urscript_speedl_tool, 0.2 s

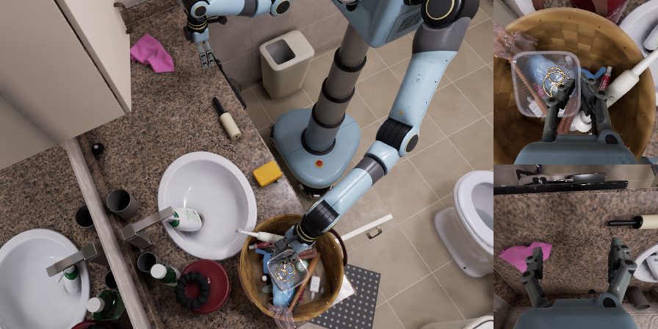R -182 1073 874, -6 100 -4, 47 0 -88, 104. L 86 1128 149, -45 81 -37, -49 12 86, 3. Camera 1234, -1 93 38, 100 1 0

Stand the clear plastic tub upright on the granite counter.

speedl(in_tool([-0.001, 0.002, 0.001, 0.00, 0.00, 0.00]), a=5) # right
rq_move(0) # right
speedl(in_tool([0.085, -0.012, -0.121, -0.08, 0.03, 0.12]), a=5) # left
rq_move(254) # left
